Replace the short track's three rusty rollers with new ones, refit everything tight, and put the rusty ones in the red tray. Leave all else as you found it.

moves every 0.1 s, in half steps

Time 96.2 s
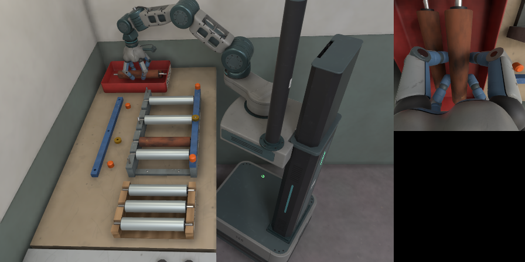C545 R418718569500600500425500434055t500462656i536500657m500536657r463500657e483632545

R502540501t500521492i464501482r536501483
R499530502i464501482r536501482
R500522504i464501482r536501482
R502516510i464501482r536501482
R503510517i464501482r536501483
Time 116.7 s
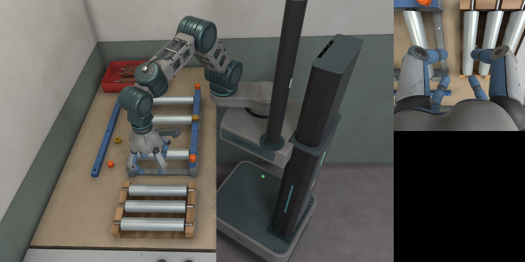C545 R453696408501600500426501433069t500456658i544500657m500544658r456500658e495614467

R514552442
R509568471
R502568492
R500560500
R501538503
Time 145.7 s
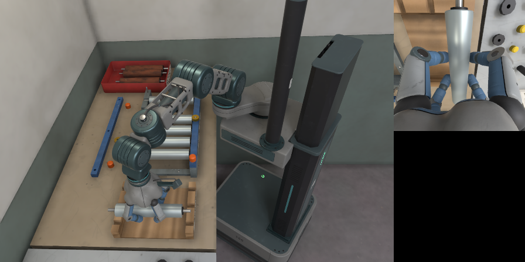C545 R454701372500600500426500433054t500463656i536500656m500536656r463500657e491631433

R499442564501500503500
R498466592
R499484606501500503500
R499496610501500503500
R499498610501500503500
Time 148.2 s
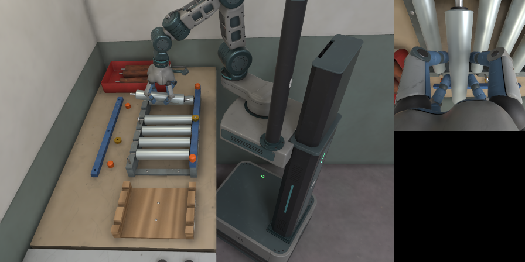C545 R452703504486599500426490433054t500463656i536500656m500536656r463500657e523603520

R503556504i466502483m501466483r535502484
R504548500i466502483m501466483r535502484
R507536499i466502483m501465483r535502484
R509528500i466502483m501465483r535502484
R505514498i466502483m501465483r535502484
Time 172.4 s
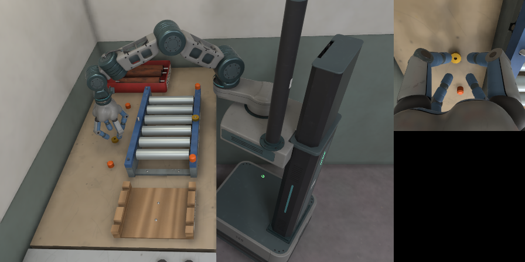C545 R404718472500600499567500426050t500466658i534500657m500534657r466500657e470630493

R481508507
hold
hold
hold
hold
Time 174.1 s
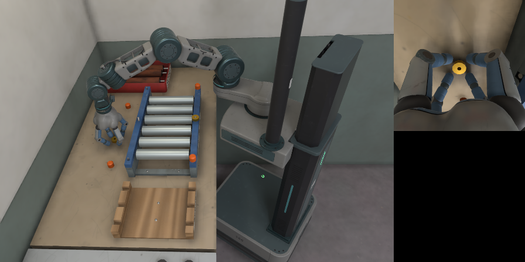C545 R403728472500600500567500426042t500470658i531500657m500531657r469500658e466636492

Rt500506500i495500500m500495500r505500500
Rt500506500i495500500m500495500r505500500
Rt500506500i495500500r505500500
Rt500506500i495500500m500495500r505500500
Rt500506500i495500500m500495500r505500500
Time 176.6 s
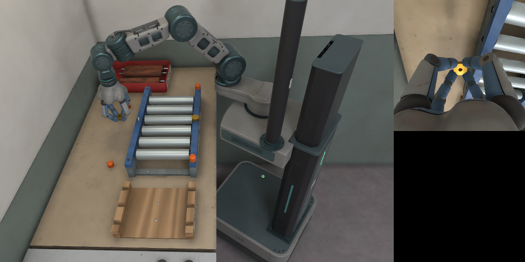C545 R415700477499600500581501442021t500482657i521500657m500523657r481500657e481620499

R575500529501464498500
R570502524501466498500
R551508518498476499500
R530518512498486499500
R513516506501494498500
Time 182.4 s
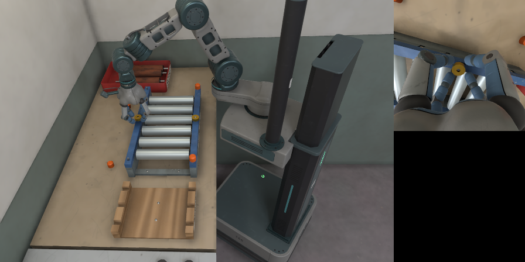C545 R429708482500600500543500590039t500472657i528500657m500530657r471500657e491610498

R500500500500390500500r501500500
R500500500500392500500e499508515
R500500500500392500500
R500498500500392500500
R501498498500390500500
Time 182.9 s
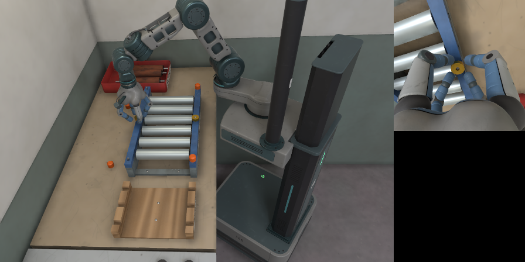C545 R429707482499600501448499585037t500472657i528500657m500528657r472500657e491611501

R501500498500390500500
R501500503500392500500
R499498502501392498500
R500498500501392498500
R500500500500392500500
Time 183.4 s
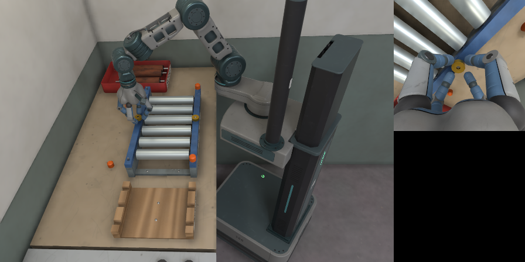C545 R429707482500600500400500503037t500472657i528500657m500528657r472500657e491612502

R500500500500390500500
R500500500500390500500
R500500500500392500500
R500498500500392500500
R500498500501392498500
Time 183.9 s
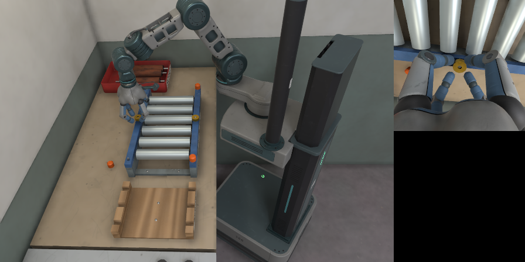C545 R429707482500600500443500418037t500472657i528500657m500528657r472500657e492613504

R500500500501392498500
R500502500500390500500
R502500501500390500500
R500500500500392500500
R500500500500392500500
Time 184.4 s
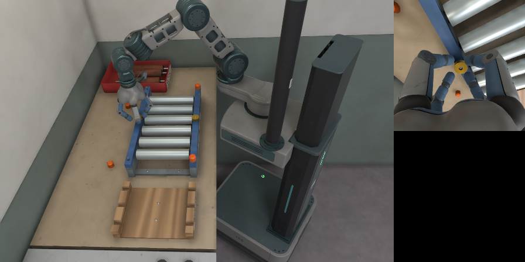C545 R429707482500600500538500408037t500472657i528500657m500528657r472500657e491614504

R500500500500392500500
R500500500500392500500t500505500i496500500m500495500r505500500
R500500500500390500500
R500500500499398502500t500505500m500495500r505500500
R500498500499436502500t500505500i496500501m500501500r505500500
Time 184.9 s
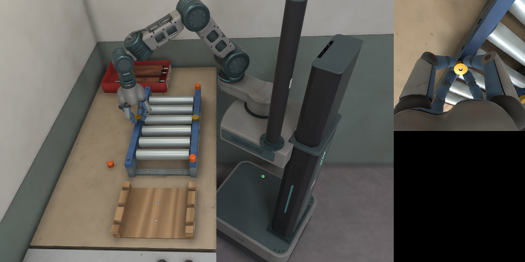C545 R429707482500600500597500476028t500478657i524500657m500525658r477500657e492615505

R499498502500476500500t500505500i496500500r505500500
Rt500505500i495500500r505500500
Rt500505500i500500499r500500499
Rt500504498i492500497m500491497r508500497
R502502501500524500500t500511493i479500489m500479490r520500489
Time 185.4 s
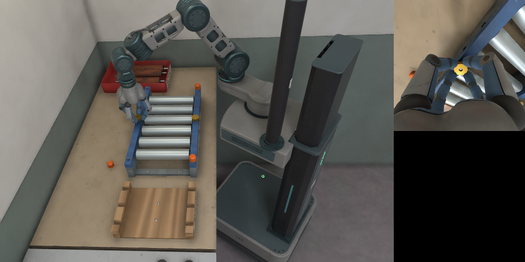C545 R429707482500600500598500479024t500482657i522500658m500526658r479500658e491615505

R502502501500566500500t500518489i469500482m500468483r531500482e501504503
R502500501500596500500t500519488i467500479m500468481r532500479
R501498498500606500500i468500480
R501498498500608500500m500469482
R499498497500610500500r531500480
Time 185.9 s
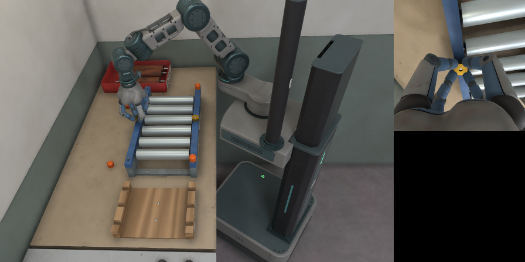C545 R429707482500600500546500411021t500483656i521500657m500524657r481500657e492615505

R499498497499610502500
R497498496499608502500
R495498496500608500500
R495498496500608500500
R494498495501608503500
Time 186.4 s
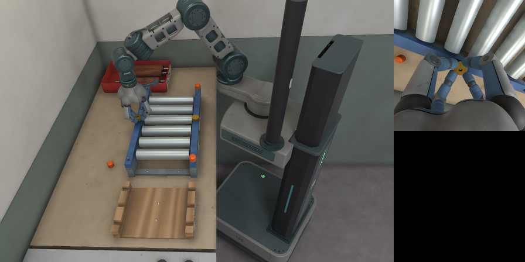C545 R430708482501600500451501413021t500483656i521500657m500523657r481500657e492613504

R494498495501608503500
R491498496499610502500
R491498496499610502500
R490498498499608502500e498500499
R490498498501608503500e498500499
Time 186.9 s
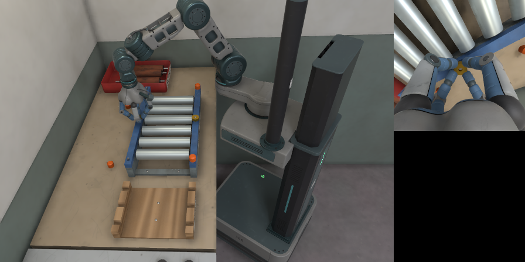C545 R431708482501600500400501493021t500483656i521500657m500523657r481500657e492612503

R489498499501610503500
R489498499499610502500
R488498501499610502500
R488498501501610503500
R489498504501610503500
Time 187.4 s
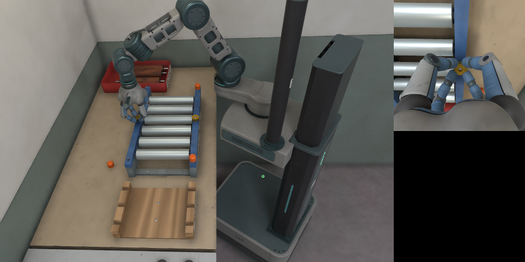C545 R430708481501600501440500580021t500483656i521500657m500523657r480500657e491611501

R489498504501610503500i469499480r531499480
R491498505501610503500i469499480r531499480
R492498507501610503500i469499480r531499480
R493498506499610502500i469498481r532498481
R495498506499610502500t500519490i469498481r531498481
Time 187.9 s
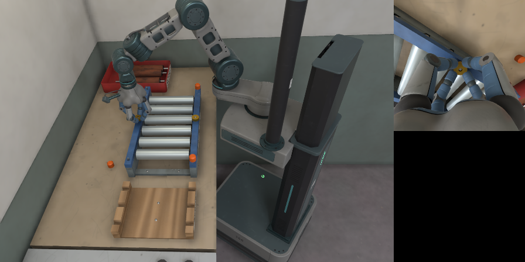C545 R430708481501600500533500594021t500483656i521500657m500523657r480500657e491610499

R495498506501610503500i469498481r532498480
R497498507502610501500i469498481r532498480
R497498505500586500500t500510495i483499491m500484492r517499491
R497498505500544500500t500500499i499500500m500499500r499500500
Rt500498500i502500500m500502500r498500500
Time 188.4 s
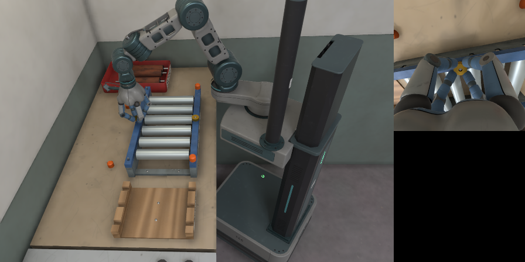C545 R429708481500600500586500551024t500482656i522500657m500525657r478500658e491609497

R500500504t500496500i504500500m500504500r496500500
R500500504502476501500t500493500i506500499m500505499r495500499
R501500503500434500500t500491500i505500500m500505499r494500499e502504514
R500500500500402500500t500494501m500501500
R500500500500392500500m500498501r498500500
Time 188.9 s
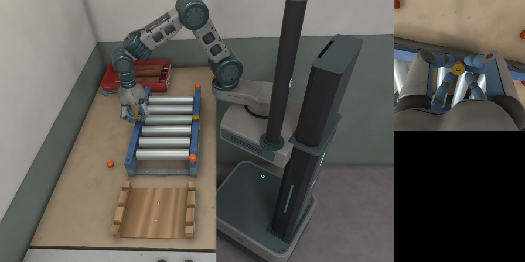C545 R429708482500600500550500586039t500472657i527500657m500530657r471500657e491610499

R498500499500392500500m500498501r500500501
R500500500500392500500
R501500503498392499500
R500498500498390499500r501500500
R500500500500390500500
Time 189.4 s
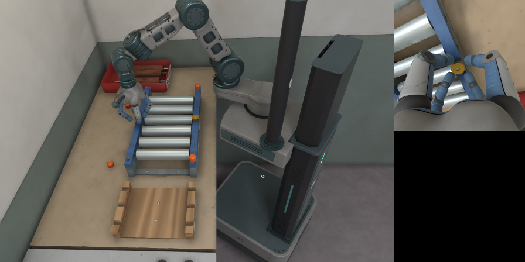C545 R429708482500600500455500589037t500472657i527500657m500528658r472500658e491611501

R500500500500392500500
R500500500500392500500
R500500500500392500500
R500500500500392500500
R500500500500392500500
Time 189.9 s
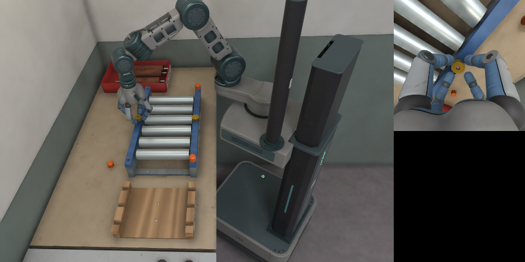C545 R429708482500600500401500512037t500472657i527500657m500528658r472500658e491612502

R500500500500392500500
R500500500500392500500
R502500501500392500500
R500500500500392500500
R500498500500392500500
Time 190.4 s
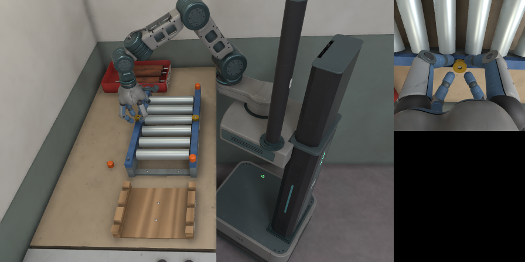C545 R429708482500600500436500423037t500472657i527500657m500528658r472500658e491613504

R500500500500390500500
R500500500500390500500
R500500500500392500500
R500500500502392501500
R502500501502392501500
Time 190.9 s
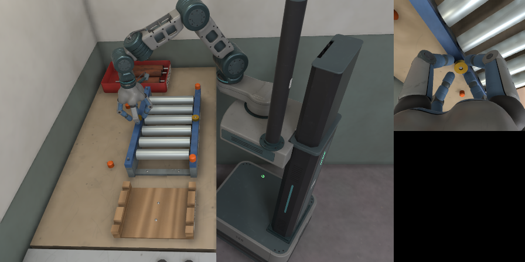C545 R429708482500600500529500404037t500472657i528500657m500528658r472500658e491614504

R500500500500392500500e501510507
R500500500500392500500
R500500500500392500500t500505500i496500500m500495500r506500500
R500498500500392500500
R500500500500414500500t500505500i496500500m500494500r506500500
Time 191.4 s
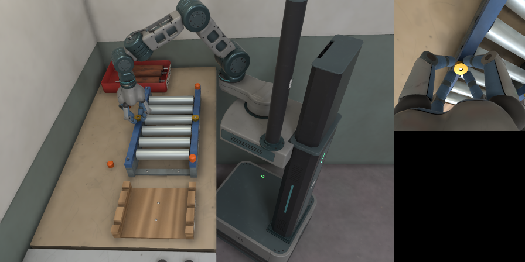C545 R429708482500600500596500470030t500476657i525500657m500525658r477500658e491615506

R501500503500458500500t500505500i496500500m500499499r506500499
Rt500505500i496500500m500500499r506500499
R500500500500500500500t500505500i501500500r501500500
Rt500503500i501500500
R500500500500508500500t500507496i487500494m500486494r513500493
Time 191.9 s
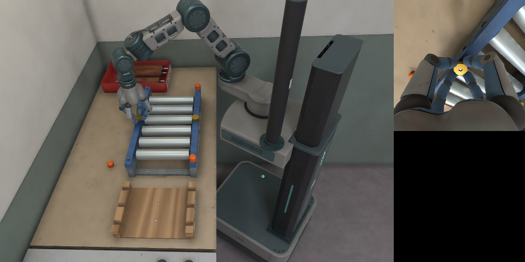C545 R429708482500600500598500480026t500481658i524500657m500526658r478500658e492616506

R500500500500544500500t500514492i475500488m500474488r526500486
R500500500500584500500t500520488i468500481m500466481r533500479
R500498500500604500500
R500498500500608500500m500469481
R498498499500608500500
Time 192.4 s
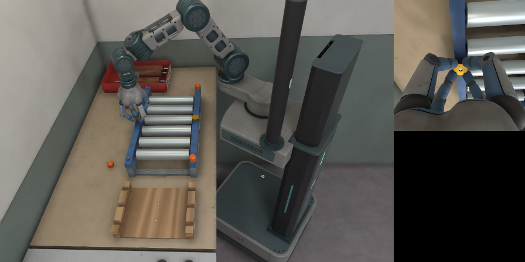C545 R429708482500600500554500416021t500483656i521500657m500523657r481500657e491615505

R499498497502608501500
R497498496502608501500
R497498496499608502500
R497498496499608502500
R495498496499610502500e498500499
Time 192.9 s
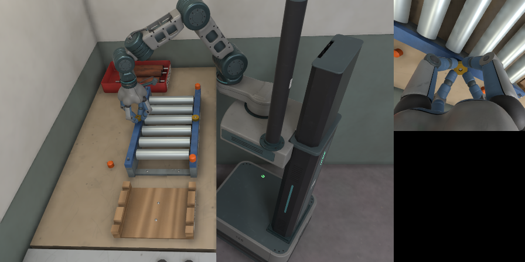C545 R430708482500600500460500408021t500482656i521500657m500523657r481500657e492613504

R493498497500610500500
R493498497499608502500
R493498497499608502500
R490498498501608503500
R490498498501610503500
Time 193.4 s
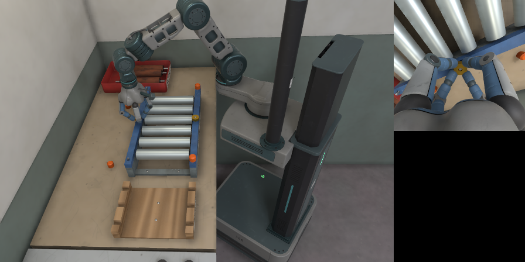C545 R430708482501600501401501483021t500482657i521500657m500522656r481500657e491612503

R490498498499610502500m499470483
R489498499499610502500
R489498499499608502500
R490498502501610503500
R490498502501610503500
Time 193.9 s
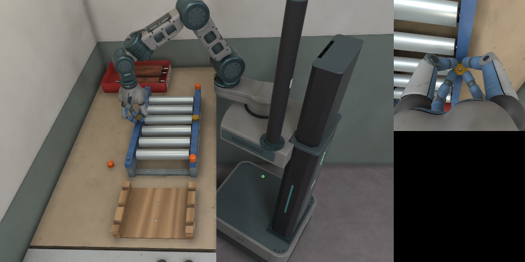C545 R430708481501600500432500573021t500482657i521500657m500523657r481500657e491611501

R490498502501610503500e500500500
R491498505501610503500
R491498505499610502500
R493498506499610502500
R493498506501610503500m499470482
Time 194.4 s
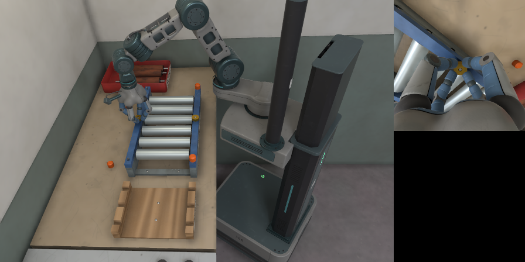C545 R430708481500600500524500597021t500482656i521500657m500523657r480500657e491611500

R495498506501610503500m499470482
R495498506500610500500m499470482
R496498505500602500500t500514492i477500487m499476487r524500486
R497498505502564501500t500505497i492500496m500492496r509500496
R497498505501524503500t500499500i501500500m500501500r499500500
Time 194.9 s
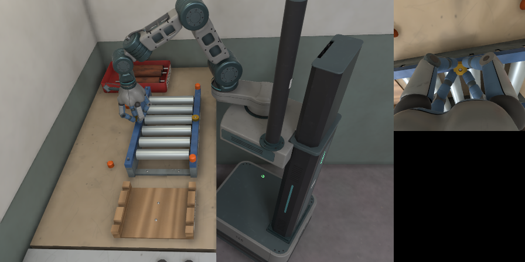C545 R429708481500600500585500552023t500482656i521500657m500524657r479500657e491610497

Rt500497500i503500500m500503500r497500500
R498500504500494500500t500495500i505500500m500504500r496500500
R499500502500456500500t500492500i507500500m500506500r494500499
R500500500500416500500t500493501i504500501m500504500r495500499
R501500503500396500500m500499500
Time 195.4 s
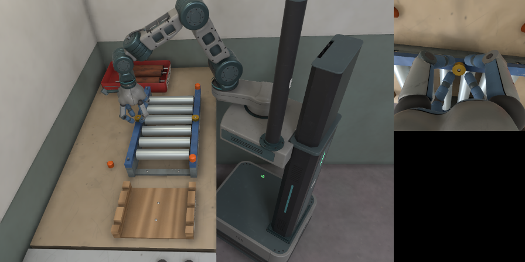C545 R429708482500600500559500581038t500473657i528500657m500530657r472500657e491610498

R502500501500392500500m500498500r499500500
R500500500500390500500
R500500500500390500500
R500500500500392500500
R500500500500392500500
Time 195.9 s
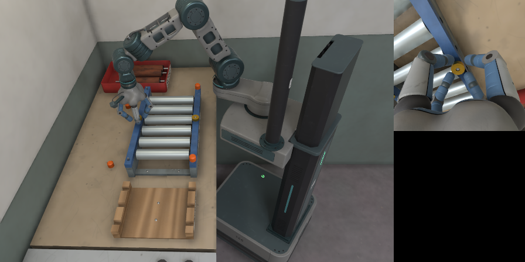C545 R429708482500600500465500593037t500472657i528500658m500528657r471500657e491611500

R500500500500392500500
R500500500500392500500
R500498500500392500500
R500498500500392500500
R500500500500390500500
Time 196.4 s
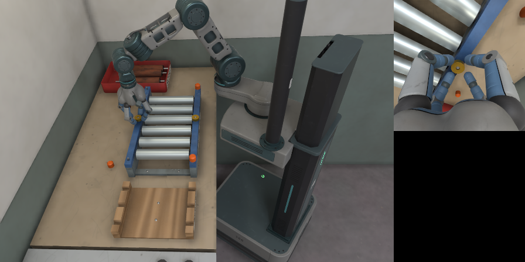C545 R429708482500600500402500521037t500472657i528500658m500528657r471500657e491612502

R502502501500390500500
R502500501500392500500
R500498500500392500500e499510511
R500500500500392500500
R499500502500392500500
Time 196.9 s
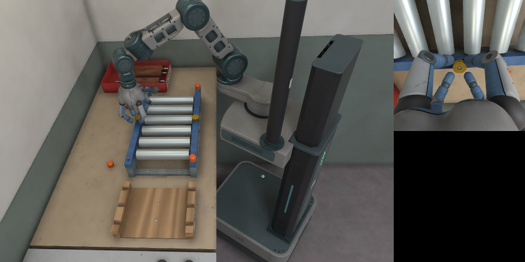C545 R429708482500600500429500430037t500472657i528500658m500528657r471500657e491613504

R498500499502392501500
R500500500502392501500
R502500501500392500500
R500500500500392500500
R500500500500392500500
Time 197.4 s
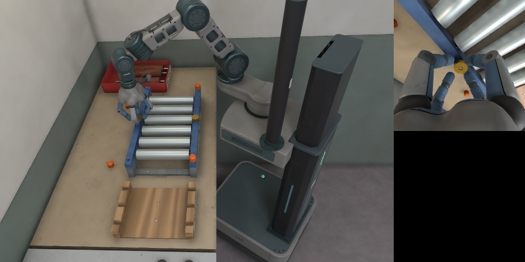C545 R429708482500600500519500402037t500472657i528500658m500528657r471500657e491614505

R500500500500392500500
R500500500500390500500
R500500500500390500500t500505500i495500500m500496500r504500500
R500498500500392500500
R500498500500400500500t500505500i494500500m500495500r504500500
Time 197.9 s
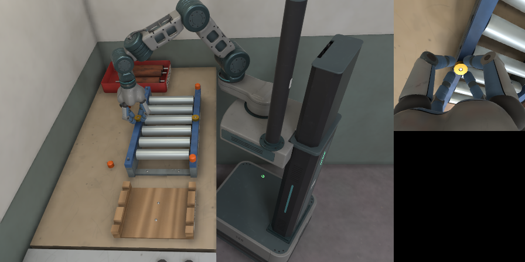C545 R429708482500600500593500462030t500476657i524500658m500526658r474500657e491615505

R500500500500436500500t500505500i494500500m500501500r504500500
R500500500500476500500t500505500i499500500r504500500
Rt500505500r504500500
R500500500t500505500r504500500
Rt500504498i491500497m500493498r505500498
R502500501500524500500t500511493i478500489m500480491r517500491
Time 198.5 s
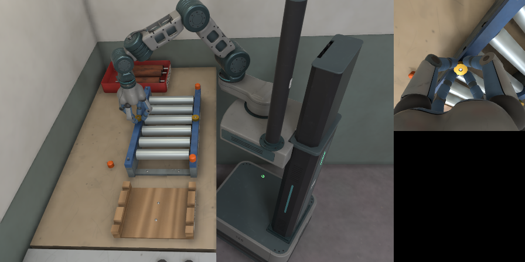C545 R429708482500600500598500481025t500482658i523500658m500526657r479500658e491615506

R502500501500566500500t500514491i473500486m500476488r522500487
R500500500500596500500m500478489
R501500498500606500500t500515491i473500484m500476487r524500486
R499498497502608501500t500517490i470500482m500473485r527500484
R499498497502608501500t500519489i467500479m500470483r529500482
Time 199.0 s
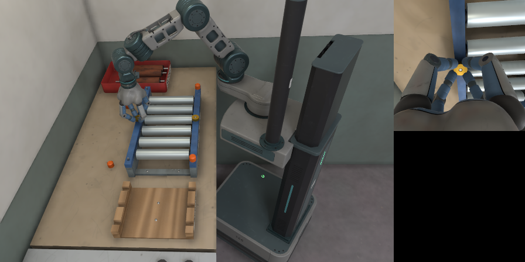C545 R429708482500600500554500416022t500483656i521500657m500524657r480500656e491614505

R497498496499608502500e502500501
R497498496499608502500
R495498496499610502500m500471483
R494498495499610502500
R494498495499608502500
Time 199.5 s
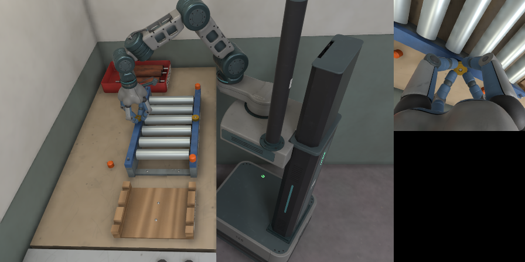C545 R430708482500600500459500409021t500483656i521500657m500523656r480500656e492614504

R493498497499608502500
R491498496501608503500
R490498498501610503500
R490498498499610502500
R489498499499610502500
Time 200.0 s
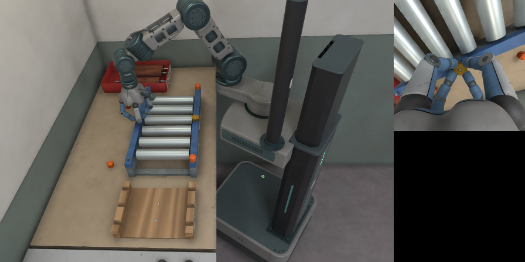C545 R431708482501600500401501483021t500483656i521500657m500523656r480500656e491612503

R489498499499608502500
R488498501501610503500i468499480r529499482
R488498501501610503500i468499480r529499481e498500499
R490498502501610503500i468499480r529499482
R489498504499610502500i468499480r530499481
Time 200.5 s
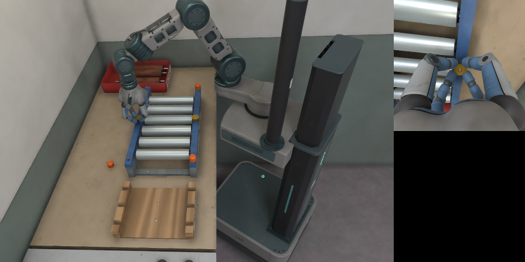C545 R430708481500600500432500573021t500483656i520500657m500523656r480500656e491612501

R491498505499610502500i468498480r530498481
R491498505501610503500i468498480r530498481
R493498506501610503500i468498480r530498481
R493498506500610500500i468498480r530498481
R495498506500610500500i468498480r530498481
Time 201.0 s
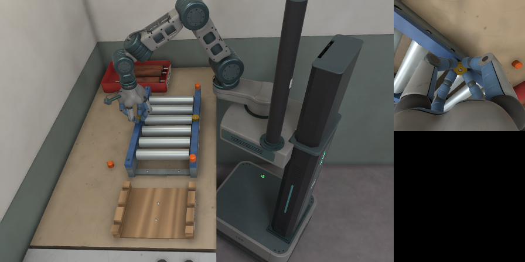C545 R430708481500600500524500597021t500483656i520500657m500523656r480500657e491610499

R495498506502610501500i468498480r530498481
R497498505501610503500t500519490i468498480r530498481
R497498505499586502500t500510496i483499492m500485493r516499492
R497498505500542500500t500499500i499500500m500499500r499500500
Rt500498500i502500500m500502500r498500500
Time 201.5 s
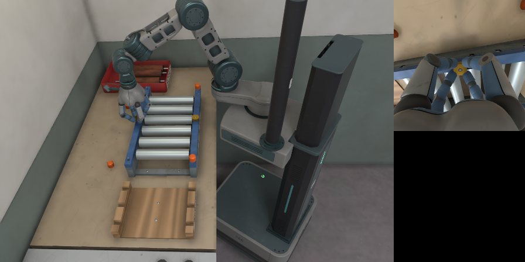C545 R429708481500600500585500552023t500482657i521500658m500524657r479500657e491610497

R500500504500502500500t500496500i504500500m500504500r496500500
R501500503500476500500t500493500i507500500m500506500r495500500
R499500502500434500500t500492500i506500500r495500500
R500500500500402500500m500501501r496500500
R502500501500392500500m500498500r499500500
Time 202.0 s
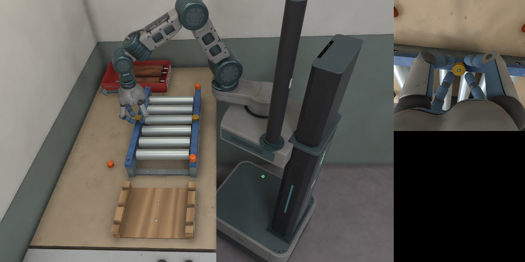C545 R429708482500600500559500581038t500473657i528500658m500530657r472500657e491610498

R500500500500392500500t500499501
R500500500500392500500
R500500500500392500500e499508515
R500498500500392500500
R499500502500392500500
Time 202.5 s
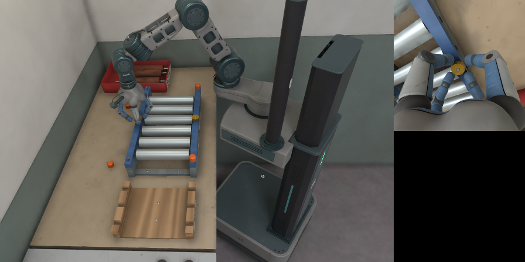C545 R429708482500600501465499594037t500472658i528500658m500528657r472500657e491611501

R500500500500390500500
R501500498500390500500
R502500501498392499500
R500500500500392500500
R500500500500392500500
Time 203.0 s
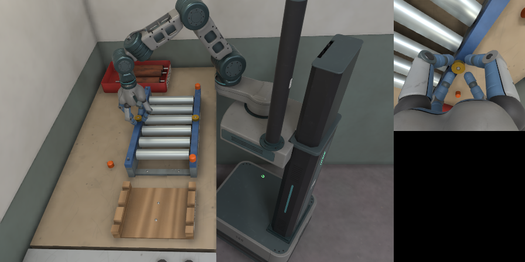C545 R429708482500600500402500521037t500472658i528500658m500528657r472500657e491612503

R500498500500392500500
R500500500501392498500
R499500502500392500500
R500500500500392500500
R500500500500392500500
